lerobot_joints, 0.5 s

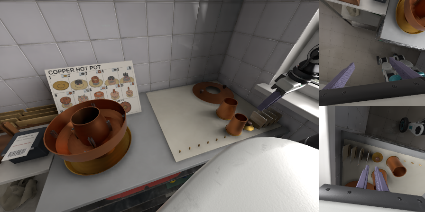R joints 105 127 -86 92 -94 95 -20, 162 -702 1000, 21 -6 -98, 26 97 0, 20. L joints -12 125 34 121 -52 87 -136, 331 290 1129, 0 0 -100, 0 -100 0, 128. Torso joints 389. Base. Head -40 40. Camera 135 -54 1368, 59 -49 -64, -64 -77 0
{"right_j1.pos": 104.9, "right_j2.pos": 126.6, "right_j3.pos": -85.9, "right_j4.pos": 92.3, "right_j5.pos": -94.2, "right_j6.pos": 94.6, "right_j7.pos": -19.9, "right_grip.pos": 16, "left_j1.pos": -12.2, "left_j2.pos": 124.9, "left_j3.pos": 33.9, "left_j4.pos": 121.2, "left_j5.pos": -51.7, "left_j6.pos": 86.7, "left_j7.pos": -135.6, "left_grip.pos": 100, "t1.pos": 389.0, "forward.pos": 0.0, "left.pos": 0.0, "turn_left.pos": 0.0, "pan.pos": -39.5, "tilt.pos": 39.9}

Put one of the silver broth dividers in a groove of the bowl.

{"right_j1.pos": 105.2, "right_j2.pos": 127.9, "right_j3.pos": -89.4, "right_j4.pos": 88.9, "right_j5.pos": -95.3, "right_j6.pos": 89.4, "right_j7.pos": -18.3, "right_grip.pos": 16, "left_j1.pos": -12.1, "left_j2.pos": 124.9, "left_j3.pos": 34.0, "left_j4.pos": 121.1, "left_j5.pos": -51.6, "left_j6.pos": 86.8, "left_j7.pos": -135.7, "left_grip.pos": 100, "t1.pos": 388.3, "forward.pos": 0.0, "left.pos": 0.0, "turn_left.pos": 0.0, "pan.pos": -39.5, "tilt.pos": 39.9}
